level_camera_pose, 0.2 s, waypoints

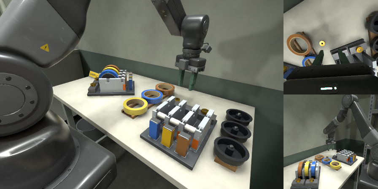R 192 227 523, 0 100 0, 53 0 -85, 48. Base. Camera 331, 0 46 89, 100 -1 0
R548557381500600500553500415048 B500500500

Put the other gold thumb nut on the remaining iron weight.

R546557385500600500576500435048
